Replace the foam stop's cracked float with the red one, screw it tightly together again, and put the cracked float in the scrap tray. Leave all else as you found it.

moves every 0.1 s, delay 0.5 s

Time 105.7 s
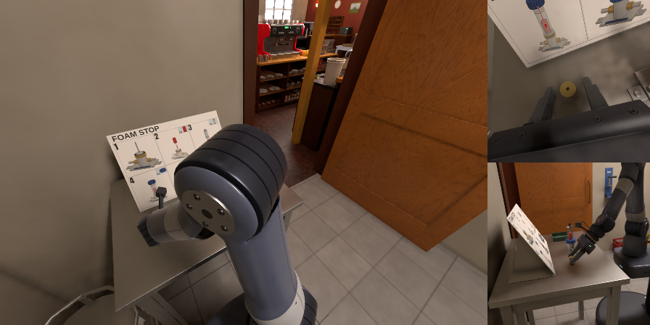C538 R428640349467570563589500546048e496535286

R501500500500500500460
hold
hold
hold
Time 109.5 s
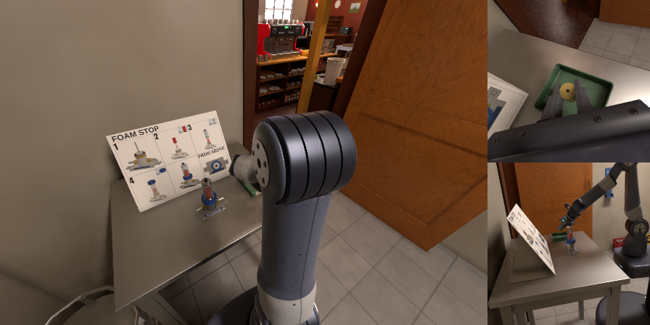C538 R513629394524570567594500466021e515533293

R500512500
hold
R501502499
hold
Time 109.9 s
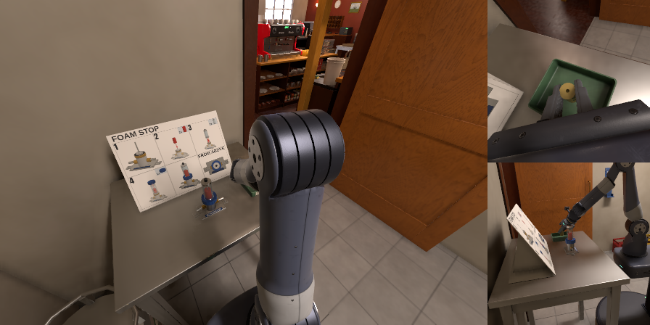C538 R513635394525570567594500466021e514534297

hold
R500500500500500500500
hold
hold
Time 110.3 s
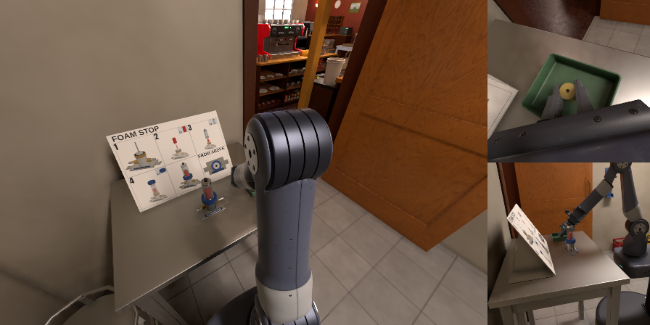C538 R513639394524570568594500466021e513535301

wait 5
R500500500500500500513
hold
hold
hold
R501498499500500500514
R500494496
R499488492499500501500
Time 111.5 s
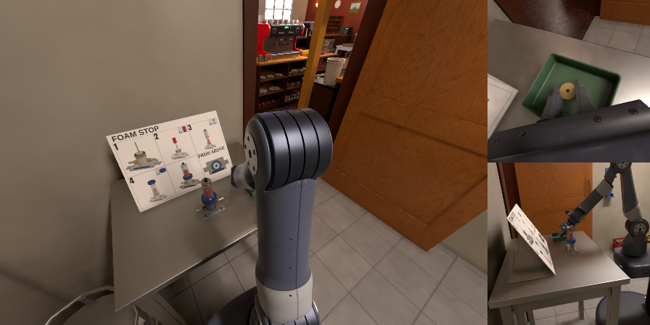C538 R513639394524570568594500466025e513535301

R496476486
R495466481500500500540
R498461473
R502461467
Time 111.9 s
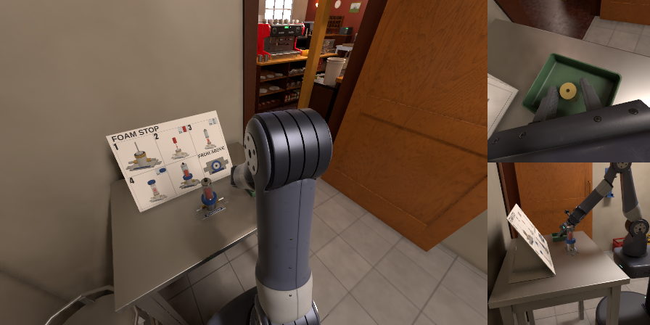C538 R513639394524570568594500466043e513535301

R507464463
R509468462
R510470463
R510474467
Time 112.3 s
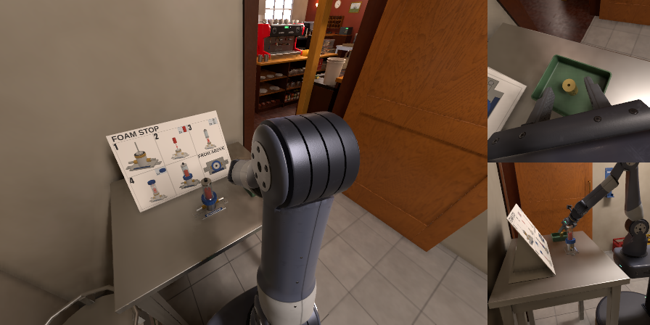C538 R511629388524570567594500466057e516532289

R507482477
R504489486
R502496494
hold
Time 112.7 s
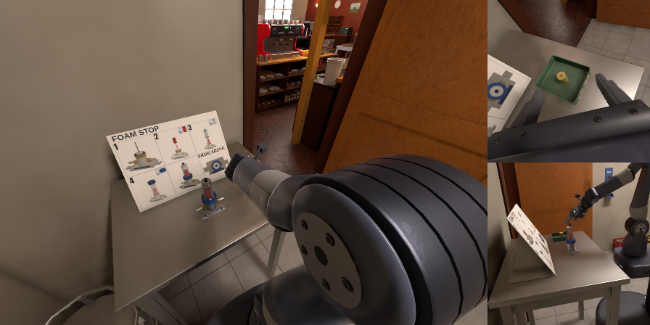C538 R513613373524570568594500466088e524531265

hold
hold
hold
hold
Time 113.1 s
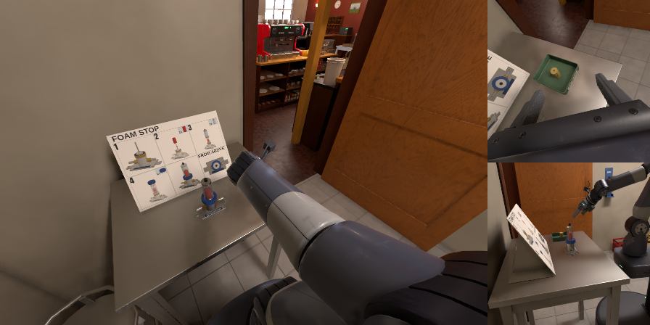C538 R516605362524570568594500466088e530534249

hold
R500500501
hold
hold
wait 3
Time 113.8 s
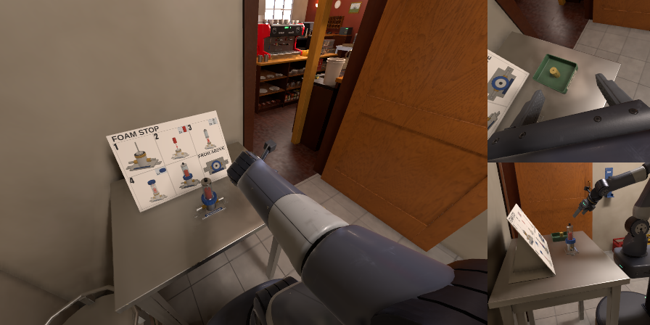C538 R516605362524570567594500466088e530534249

hold
hold
hold
hold
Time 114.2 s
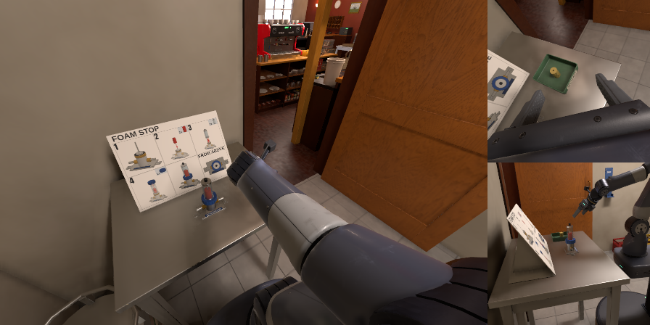C538 R516605362524570567594500466088e530534249

hold
hold
hold
hold
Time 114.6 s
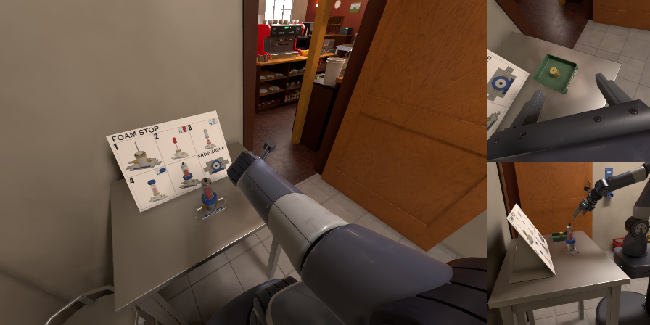C538 R516605362524570567594500466088e530534249

done
